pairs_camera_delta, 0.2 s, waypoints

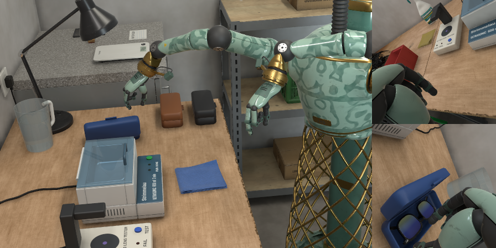R -163 -63 1749, 2 76 65, -91 28 -30, 19, tips 13 17 105, 13 60 106, 6 36 62. L 182 7 1366, 6 88 47, 67 -38 63, 34, tips 13 -7 105, 13 -69 105, 5 -37 62. Camera 867, -6 -88 -47

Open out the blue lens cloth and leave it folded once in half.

R: position x=+38 y=-1 z=-23 rotation rx=-1.2 ry=-7.5 rz=-3.8 grip=-4 thumb thumb_x=+0 thumb_y=+4 thumb_z=-1 index index_x=+0 index_y=-8 index_z=-1 middle middle_x=+0 middle_y=+0 middle_z=-1 | L: position x=-3 y=+12 z=+2 rotation rx=+0.9 ry=+2.6 rz=+2.4 grip=-16 thumb thumb_x=+0 thumb_y=-12 thumb_z=+0 index index_x=+0 index_y=+11 index_z=+0 middle middle_x=+0 middle_y=+0 middle_z=+0
